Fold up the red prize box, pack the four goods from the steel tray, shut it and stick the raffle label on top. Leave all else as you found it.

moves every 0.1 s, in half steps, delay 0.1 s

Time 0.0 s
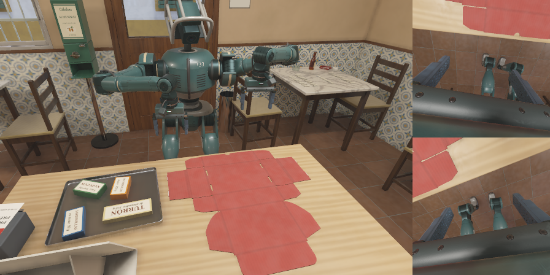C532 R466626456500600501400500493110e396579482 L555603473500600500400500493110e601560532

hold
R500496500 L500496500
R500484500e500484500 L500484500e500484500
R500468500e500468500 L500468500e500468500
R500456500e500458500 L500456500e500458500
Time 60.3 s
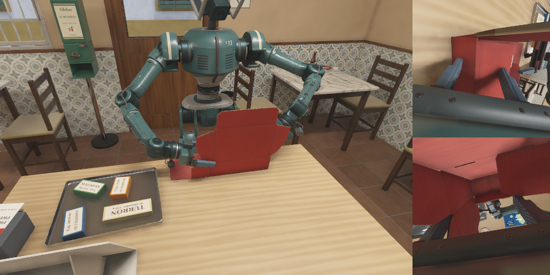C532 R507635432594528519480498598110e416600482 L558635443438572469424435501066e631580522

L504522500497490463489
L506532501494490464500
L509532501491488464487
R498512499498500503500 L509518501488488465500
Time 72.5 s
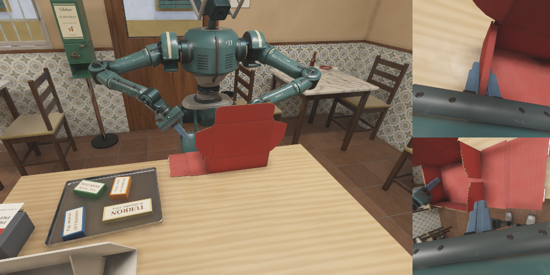C532 R480629453564575483424559472000e386574502 L562647448511581443402500481009e621581509

R454542526521520477500
R454544526520522479500
R456544527520522479500
R457544525521520480500
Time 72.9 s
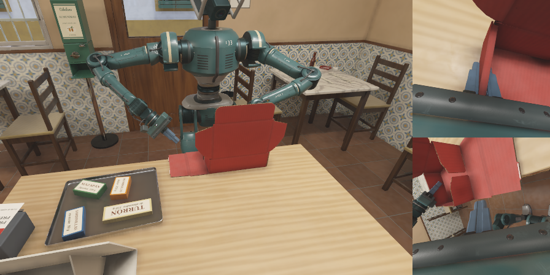C532 R470638459573566483433574494000e380568512 L562647448511581443402500481009e621581509

R460546520518520481500
R467552515516518481500
R483560506511510490500
R498566492
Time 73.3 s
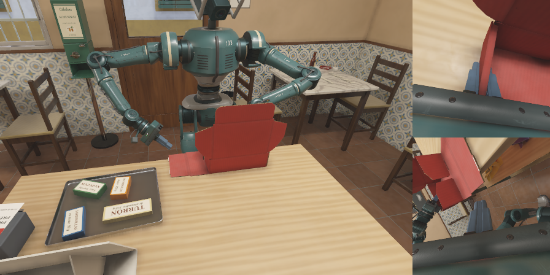C532 R462650464579558480444582513000e379568516 L562647448511581443402500481009e621581509

R509554477
R516534465
R519514456
R519500456500500500500
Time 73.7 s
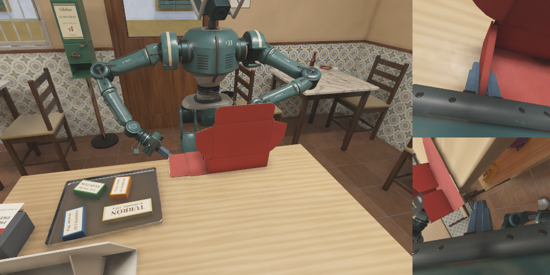C532 R464660458579558481444582514000e382578512 L562647448511581443402500481009e621581509

R512478472499496495500
R505460491498494492500
R502452497498492492500
R504452493497488489500
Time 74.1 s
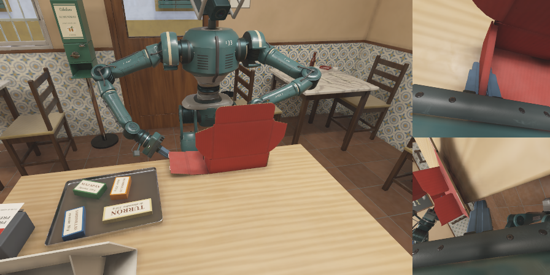C532 R466654453582554483447584511000e384580509 L562647448511581443402500481009e621581509

R507454488498486487500
R511454486498486487500
R518450485498486485500
R518452485498486485500
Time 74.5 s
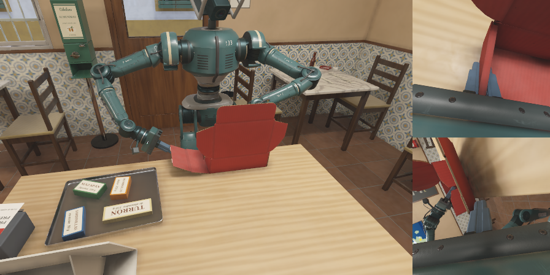C532 R468644450588546491454589505000e384579508 L562647448511581443402499480009e622581509

R512472491
R505490496499498497500
hold
hold
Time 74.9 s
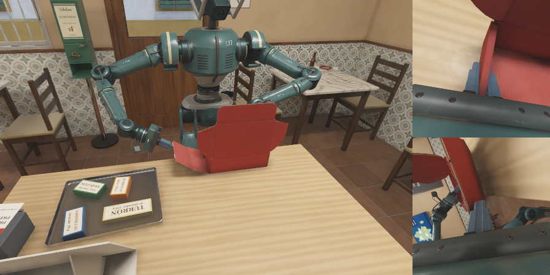C532 R470638449591541495459591502000e385580507 L562647448511581443402499480009e622581509

R509494489493486500513
R517486480487474499525
R522484476482470499500
R522484478482472499527
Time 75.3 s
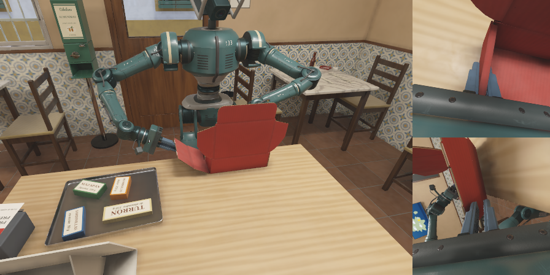C532 R473637446591540504460591490015e387583504 L562647448511582443402499479009e622581509

R524484479488482500500
R528486480493494500520
R530488481495498501500
R532488482496500502513
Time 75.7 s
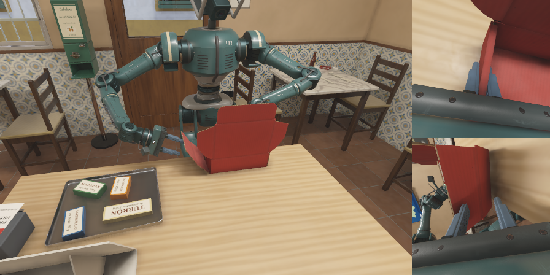C532 R478633442591541511462590478049e392586497 L562647448512581443402500480009e621581509

R536490482496502502500
R541490485496502502510
R549492488
R557494487498502503507
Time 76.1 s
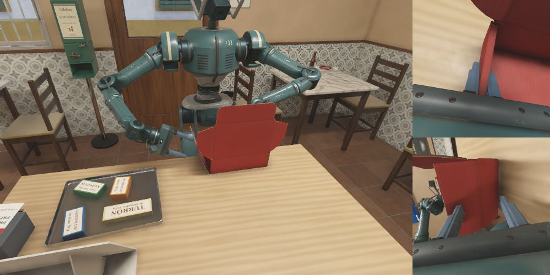C532 R487631438590543510461589476067e396588493 L562647448512581443402500480009e621581509

R558496488497502505500
R557494490496502507500
R554502495497502512500
R550512502495504520500
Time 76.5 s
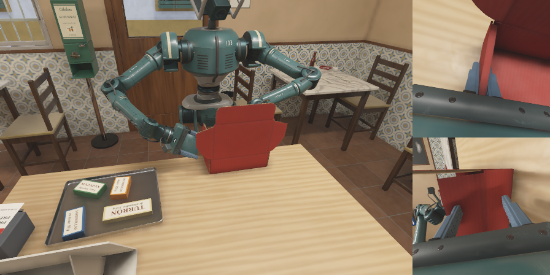C532 R499630436588547508456586474074e402589487 L562647448511581443402500480009e621581509

R537518504492508525500e514476473
R526522504490508529496e511468474
R517522503489508531500
R509522501489508533490
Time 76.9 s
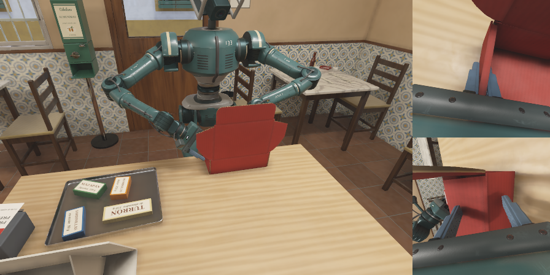C532 R507634437577563501439574471071e405585481 L562647448512581443402500480009e621581509

R503524499488508535500
R498524499488510532491
R497522498484510530500
R494520499480510530489
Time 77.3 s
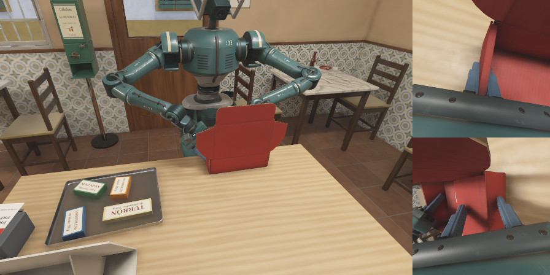C532 R507638437559580489422554470056e409579476 L562647448512582443402500480009e621581509

R494518499479510527500
R492516498477512526487
R490516497476512525500e520500486
R490514497477512523490
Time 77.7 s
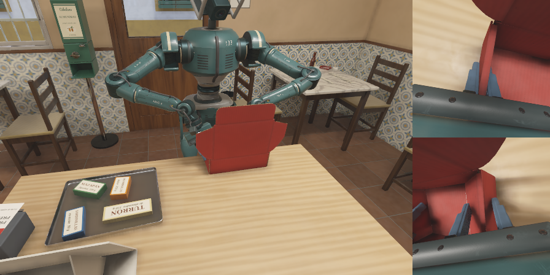C532 R506641437541586470410532469036e412578473 L562647448511582444402500480009e621581509

R489512496477514523490
R490508497477516523490
R491506495476518521495
R494502494479518515490
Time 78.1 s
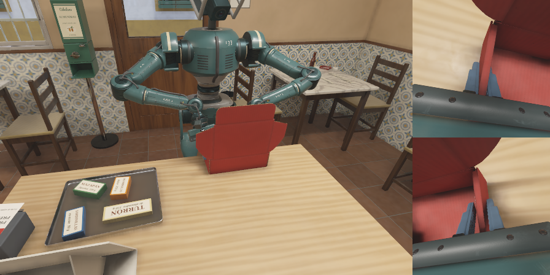C532 R505643436523584451404511475021e418580471 L562647448511582443402500480009e621581509

R496498495490512501490
R495494497498504487479
R495494497
hold
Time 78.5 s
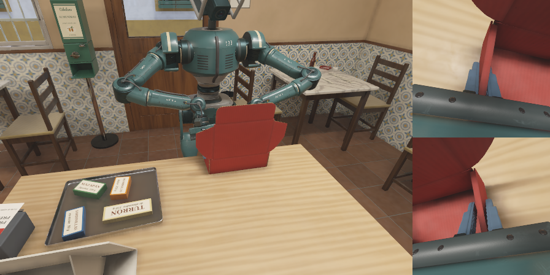C532 R504642436521580444403512481017e420582470 L562647448511581443402500480009e621581509

hold
hold
R497502498497500512500
R495502497495502525500
